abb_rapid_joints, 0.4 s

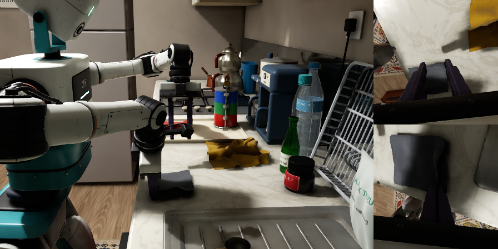R joints 114 67 -116 129 -72 60 55, 347 -166 26, 1 42 -91, 0 -91 -42, 2. L joints 93 33 -77 105 101 -86 -17, 424 43 101, 0 -31 -95, 100 0 0, 42. Torso joints 335. Base. Camera 389 -973 446, 5 96 -29, 100 -5 0
T_ROB_R: MoveAbsJ [113.9,67.2,-116.4,129.3,-71.8,60.0,54.7], vmax, fine, tool0;
T_ROB_R: g_MoveTo 2.3;
T_ROB_L: MoveAbsJ [92.8,33.3,-77.2,105.2,101.4,-86.1,-16.5], vmax, fine, tool0;
T_ROB_L: g_MoveTo 41.7;
Set_torso [334.9];
Set_base [0.0,0.0,0.0];

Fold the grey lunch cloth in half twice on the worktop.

T_ROB_R: MoveAbsJ [113.8,68.3,-116.4,129.0,-71.2,60.6,53.3], vmax, fine, tool0;
T_ROB_R: g_MoveTo 18.3;
Set_base [0.1,-0.1,0.0];
